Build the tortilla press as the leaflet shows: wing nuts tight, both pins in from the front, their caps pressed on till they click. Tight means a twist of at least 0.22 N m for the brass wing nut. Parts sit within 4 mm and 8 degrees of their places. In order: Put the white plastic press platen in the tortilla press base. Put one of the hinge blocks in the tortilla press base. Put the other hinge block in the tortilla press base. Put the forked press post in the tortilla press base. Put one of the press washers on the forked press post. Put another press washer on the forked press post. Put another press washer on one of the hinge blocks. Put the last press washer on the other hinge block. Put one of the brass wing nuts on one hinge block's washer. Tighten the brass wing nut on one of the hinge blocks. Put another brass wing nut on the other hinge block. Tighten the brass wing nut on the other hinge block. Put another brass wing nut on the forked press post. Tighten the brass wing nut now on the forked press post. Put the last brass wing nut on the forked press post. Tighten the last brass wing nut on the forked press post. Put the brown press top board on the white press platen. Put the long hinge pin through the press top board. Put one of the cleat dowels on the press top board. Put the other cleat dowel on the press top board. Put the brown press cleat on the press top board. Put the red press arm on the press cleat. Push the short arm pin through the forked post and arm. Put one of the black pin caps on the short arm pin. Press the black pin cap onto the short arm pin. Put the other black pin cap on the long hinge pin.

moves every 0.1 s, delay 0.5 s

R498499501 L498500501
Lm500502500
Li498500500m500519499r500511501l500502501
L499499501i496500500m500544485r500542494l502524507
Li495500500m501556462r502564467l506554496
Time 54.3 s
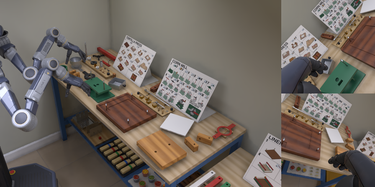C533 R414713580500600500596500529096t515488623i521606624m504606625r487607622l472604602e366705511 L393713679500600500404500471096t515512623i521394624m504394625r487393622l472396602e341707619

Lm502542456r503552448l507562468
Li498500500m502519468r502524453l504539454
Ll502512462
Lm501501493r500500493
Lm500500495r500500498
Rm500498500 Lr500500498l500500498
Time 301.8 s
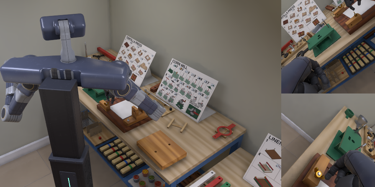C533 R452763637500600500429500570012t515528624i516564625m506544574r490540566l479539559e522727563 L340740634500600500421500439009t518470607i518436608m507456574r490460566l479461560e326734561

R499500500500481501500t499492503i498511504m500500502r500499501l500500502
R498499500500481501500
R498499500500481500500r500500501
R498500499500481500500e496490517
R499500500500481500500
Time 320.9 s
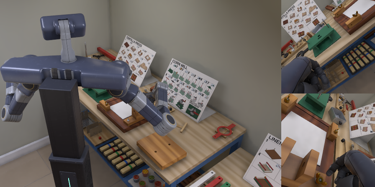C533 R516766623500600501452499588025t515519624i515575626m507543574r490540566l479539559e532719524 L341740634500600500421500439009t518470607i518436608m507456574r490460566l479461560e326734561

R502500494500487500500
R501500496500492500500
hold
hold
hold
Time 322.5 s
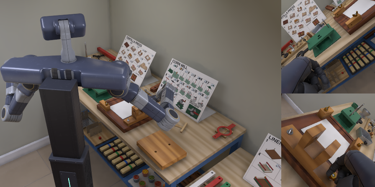C533 R517772620500600500421500562025t515519624i515575626m507543574r490540566l479539559e535717530 L341740634500600500421500439009t518470607i518436608m507456574r490460566l479461560e326734561

R507499507i499505500
R509499504i499504500
R511499502
R511499499
R511499497i499498500
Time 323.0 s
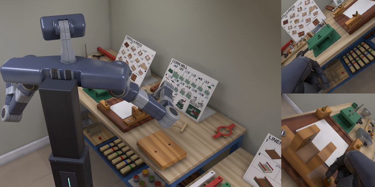C533 R516772624500600500421500561024t515519624i516573625m507543574r490540566l479539559e536717535 L341740634500600500421500439009t518470607i518436608m507456574r490460566l479461560e326734561

R511500494i499496500
R510500492i499494500
R508499491i500493500
R506499490i501491500
R503500489i502490499e500498491
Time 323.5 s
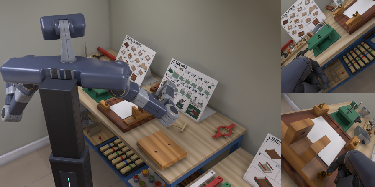C533 R520772626500600500421500561028t515519624i515580625m507543574r490540566l479539559e536716536 L341740634500600500421500439009t518470607i518436608m507456574r490460566l479461560e326734561

R500500488i502490499
R497500489i502492499
R493499491
R491499493i501497500
R490500496i501500500
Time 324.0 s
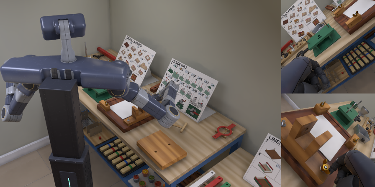C533 R524772622500600500421500562027t515519624i514579626m507543574r490540566l479539559e536716533 L341740634500600500421500439009t518470607i518436608m507456574r490460566l479461560e326734561

R489500499i500503501
R489500502i500505501
R490500504i500506501
R491500506i500507501
R493500508i499508501
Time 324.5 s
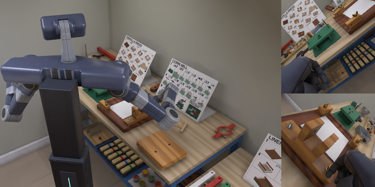C533 R521772618500600500421500562022t515519624i515568624m507543574r490540566l479539559e535717529 L341740634500600500421500439009t518470607i518436608m507456574r490460566l479461560e326734561

R495500509i499509501
R498500509i499509501
R501500510
R504499509i499505500
R506499507
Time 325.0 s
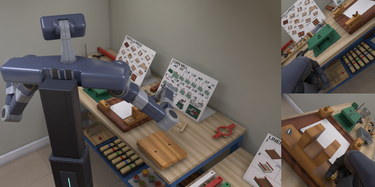C533 R517772620500600500421500562022t515519624i516570625m507543574r490540566l479539559e534718531 L341740634500600500421500439009t518470607i518436608m507456574r490460566l479461560e326734561

R508499505e504495505
R509500502
R511500499i499499499
R511499497i499497499
R510500495i499495499
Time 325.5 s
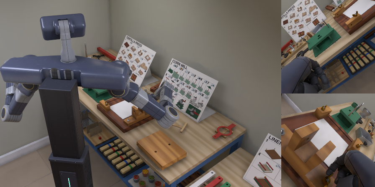C533 R516772625500600500421500561026t515519624i516577626m507543574r490540566l479539559e535717535 L341740634500600500421500439009t518470607i518436608m507456574r490460566l479461560e326734561

R509500493i499493500
R508499491i499492500
R506499490i500491500
R503500492i501491499
Ri502491499
